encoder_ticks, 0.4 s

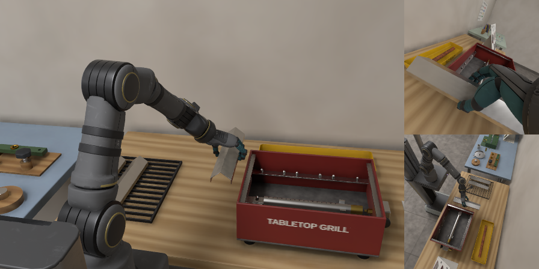R joints 9 21 -2 110 -63 36 136, 529 -175 999, 43 0 -90, 0 -100 0, 51, tips 11 7 104, 19 70 105, 5 70 105. Torso joints 584. Base. Camera -502 -368 1621, 85 22 -47, 23 -97 -4
2153,2283,2030,3294,1336,2452,3601,51,11,7,104,19,70,105,5,70,105,584,0,0,2048

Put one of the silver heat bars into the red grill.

2341,2319,2033,3215,1399,2347,3394,36,13,27,102,19,60,104,5,60,103,583,0,0,2048
